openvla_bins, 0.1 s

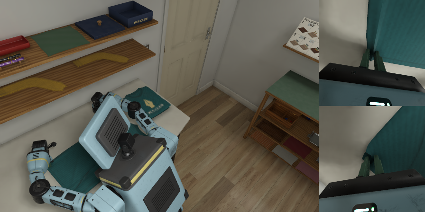R -479 89 1919, -9 71 69, 71 53 -46, 14. L -733 389 1584, -8 71 70, 73 52 -44, 15. Base. Camera 1456, 8 -71 -70

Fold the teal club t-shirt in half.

128 128 128 128 128 128 33 128 128 128 128 128 128 34 128 128 128
